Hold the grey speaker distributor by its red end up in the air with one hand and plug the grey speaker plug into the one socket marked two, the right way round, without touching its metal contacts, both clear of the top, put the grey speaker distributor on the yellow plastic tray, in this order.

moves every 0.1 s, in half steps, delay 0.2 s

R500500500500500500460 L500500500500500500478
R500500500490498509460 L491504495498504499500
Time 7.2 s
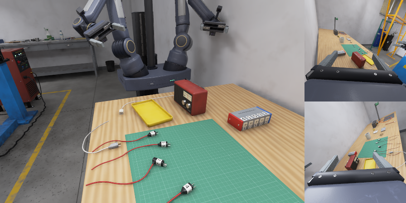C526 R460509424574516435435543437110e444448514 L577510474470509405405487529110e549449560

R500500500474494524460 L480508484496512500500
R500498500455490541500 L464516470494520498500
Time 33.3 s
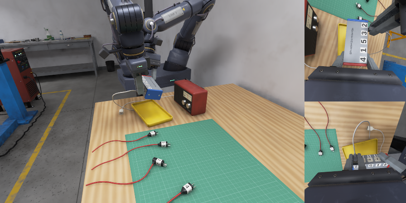C526 R486553382505599516469486594014e460469444 L489556406490588454411472465061e558479471

R507500505
hold
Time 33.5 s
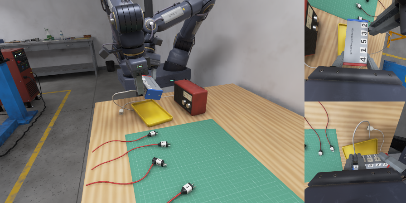C526 R486553382505599516469486594014e460469444 L489556406490588453411471465061e559479471

R509500505 L491492501496506500500
R511500506501498498500 L489490502496508500500
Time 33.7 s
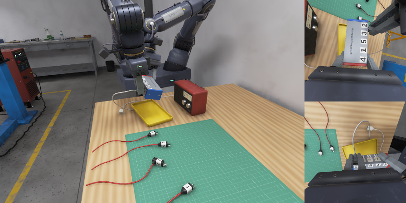C526 R486553382505599516469486594014e461469444 L489556406490588453411471465061e559479471

R514502507 L486488503495510502500
R516504508503496499500 L484486503493512502500
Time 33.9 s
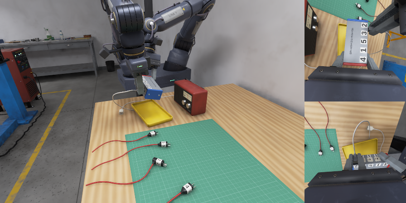C526 R486553382505599516469486594014e461469444 L488556406490588454411472465061e558479471

R518504509503496497500 L482486502492514504500
R519504507 L482486502492514504500
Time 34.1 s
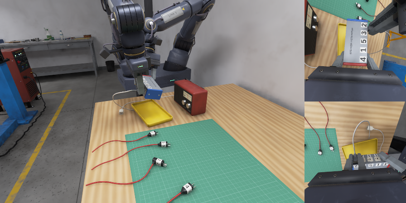C526 R487553382504598517467485593014e461469443 L488555406490588454411472465061e558479471

R521504508
R520504510
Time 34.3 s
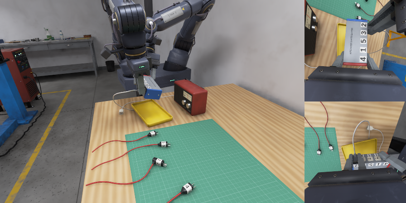C526 R487553382504598518467485593014e461470443 L488555406490588454410472466061e558479471

R518504509500500496500 L485488501492512504500
R514504507 L487490500
